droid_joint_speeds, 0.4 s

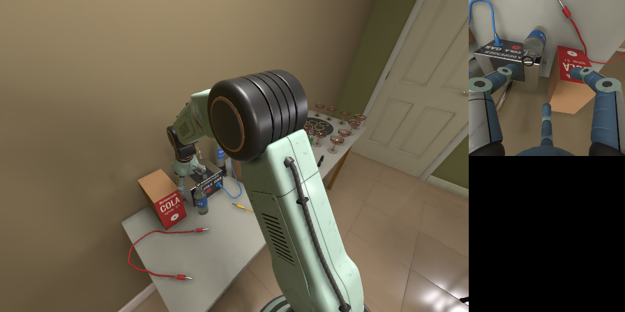R joints 1 23 99 0 38 -77, 561 -7 248, 26 0 -97, 24 97 6, 91, tips 0 -59 147, 43 25 146, -45 26 147. Torso joints 306. Base. Head -38 38. Camera 38 157 772, 62 -49 -62, -62 -79 0

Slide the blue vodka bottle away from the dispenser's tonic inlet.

[0.18, -0.16, 0.40, 0.03, -0.48, 0.11, 0.56, 0.000, 0.029, 0.000, -0.014, -0.010, 0.000, 0.031, -0.017, 0.000, 0.000, 0.000, 0.000, 0.000, 0.00, 0.00]
